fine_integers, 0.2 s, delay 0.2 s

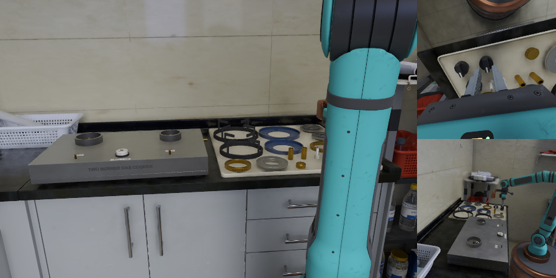R 449 -194 67, 0 0 -100, 1 100 0, 25. Camera -461 302 402, 95 -9 -30, -10 -99 -2
44901,-19430,6723,145,31379,41,2522

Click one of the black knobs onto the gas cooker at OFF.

44886,-19450,4137,150,31376,35,2522
